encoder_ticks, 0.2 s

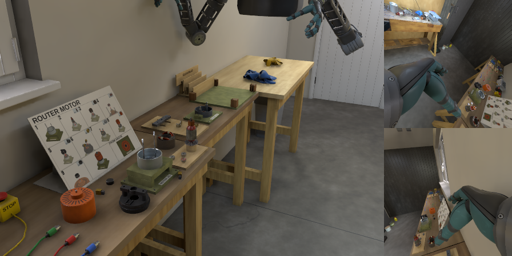R joints 2 27 31 142 45 -80 49, 468 -343 1401, 55 51 -66, 82 -50 29, 96, tips 15 -12 123, 21 106 124, 4 106 125, -13 107 122. L joints 7 37 6 141 30 -90 109, 497 274 1348, 59 -61 -52, -54 -78 31, 96, tips 15 12 123, 21 -106 124, 4 -106 125, -13 -107 122. Torso joints 764. Base. Camera 2021 594 1548, -81 -43 -40, -47 88 -1
2068,2358,2395,3665,2564,1139,2606,96,15,-12,123,21,106,124,4,106,125,-13,107,122,2123,2473,2114,3653,2392,1028,3287,96,15,12,123,21,-106,124,4,-106,125,-13,-107,122,764,0,0,2048

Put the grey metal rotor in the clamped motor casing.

2069,2360,2396,3664,2565,1137,2606,96,15,-12,123,21,106,124,4,106,125,-13,107,122,2124,2473,2113,3653,2392,1027,3288,96,15,12,123,21,-106,124,4,-106,125,-13,-107,122,764,61,1,2048
